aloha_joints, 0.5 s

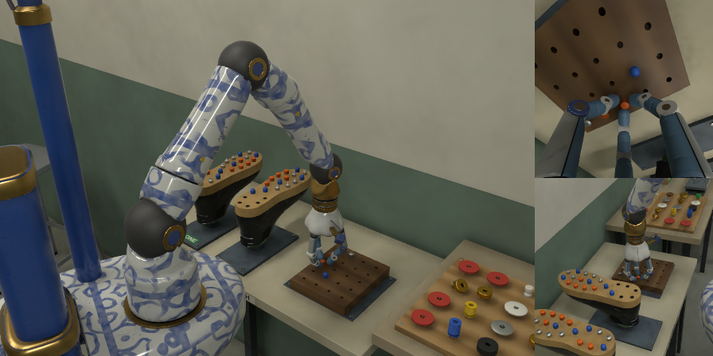R joints -22 38 -12 113 14 30 -141, 473 93 45, -1 0 -100, -79 61 0, 16, tips 0 -16 147, 14 8 147, -14 8 147. Torso joints 536. Base. Camera -112 -859 862, 37 80 -47, 90 -43 -2
[-0.390, 0.667, -0.205, 1.973, 0.247, 0.532, -2.468, 0.11, 0.000, -0.016, 0.147, 0.014, 0.008, 0.147, -0.014, 0.008, 0.147, 0.536, 0.000, 0.000, 0.000]

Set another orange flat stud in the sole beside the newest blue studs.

[-0.391, 0.669, -0.206, 1.972, 0.247, 0.532, -2.467, 0.00, 0.000, -0.010, 0.146, 0.008, 0.005, 0.145, -0.006, 0.004, 0.145, 0.536, 0.000, 0.000, 0.000]
